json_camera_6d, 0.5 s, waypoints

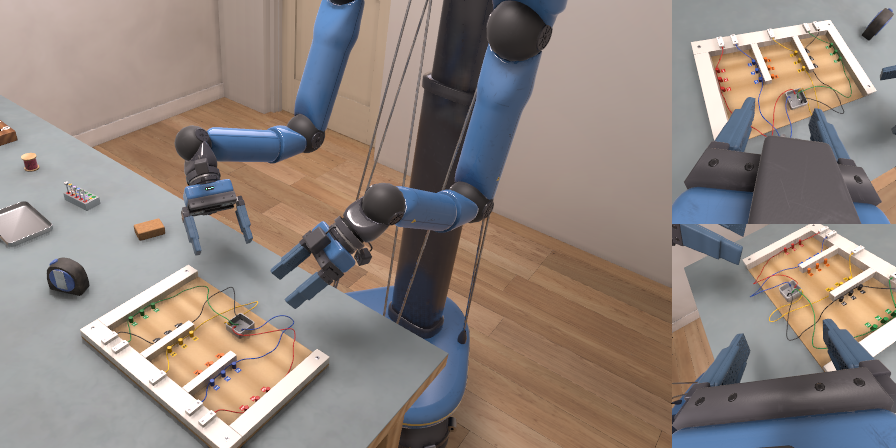R -225 36 1176, 33 91 -25, -89 21 -39, 94. L -87 109 1048, -76 64 8, -39 -55 74, 72. Camera 821, 6 -81 -58
{"right": {"position": [-0.225, 0.036, 1.176], "rotation": [0.305, -0.354, -0.884, -0.895, 0.212, -0.393], "gripper": 0.094}, "left": {"position": [-0.087, 0.109, 1.048], "rotation": [-0.518, -0.535, -0.667, -0.385, -0.550, 0.741], "gripper": 0.072}}

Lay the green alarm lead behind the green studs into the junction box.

{"right": {"position": [-0.225, 0.036, 1.175], "rotation": [0.306, -0.356, -0.883, -0.892, 0.216, -0.396], "gripper": 0.094}, "left": {"position": [-0.082, 0.107, 1.047], "rotation": [-0.517, -0.536, -0.668, -0.385, -0.551, 0.740], "gripper": 0.094}}
